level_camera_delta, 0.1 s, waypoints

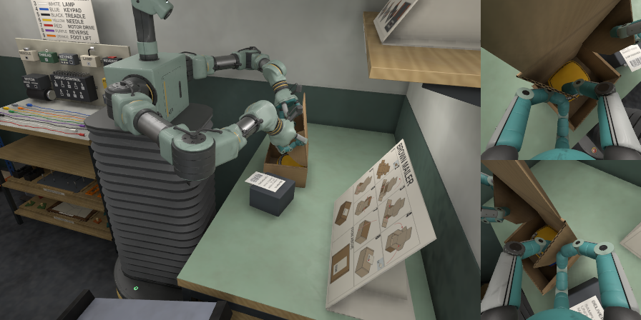R 197 476 959, 58 63 51, 13 55 -82, 3, tips 0 -15 136, 7 4 131, -4 4 131. L 217 476 1113, 33 74 -59, -49 -41 -77, 7, tips 0 10 134, -6 -5 128, -17 -5 127. Base. Camera 645, 0 49 87, 100 -1 0

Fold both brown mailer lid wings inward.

R497504504500499500497t500512490i488493493m509492492 L495506503500500501493t500490491i499509497m504497501 B500501499
